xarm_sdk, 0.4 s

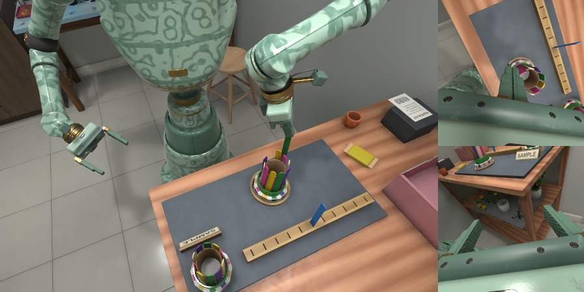R 324 -241 847, 50 80 -33, 83 -55 -6, 110. L 431 273 1011, 13 33 -93, 94 -33 1, 0. Base. Camera 803 70 1495, -59 4 -81, 12 99 -4
right.set_servo_cartesian([324.1, -241.1, 847.2, -169.3, -70.4, 46.5])
right.set_gripper_position(850)
left.set_servo_cartesian([431.2, 272.9, 1010.8, 179.4, -21.0, 70.8])
left.set_gripper_position(3)
base.move(0.0, 0.0, 0.0)

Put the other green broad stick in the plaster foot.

right.set_servo_cartesian([324.0, -241.1, 847.2, -169.3, -70.4, 46.5])
left.set_servo_cartesian([441.4, 235.4, 1006.8, 179.8, -19.9, 86.3])
